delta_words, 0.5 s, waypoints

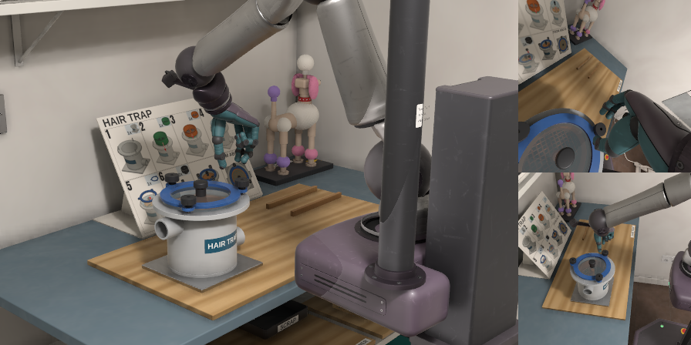R -55 448 1549, 0 100 0, 65 0 76, 40, tips 14 19 124, 24 74 125, 6 74 125, -10 40 66, -21 39 60. Base. Camera 685, 0 29 96, 100 0 0

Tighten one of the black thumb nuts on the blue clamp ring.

R left 44 away 7 ccw 61 open 1t500500500i500500500m500500500r500500500l500500500
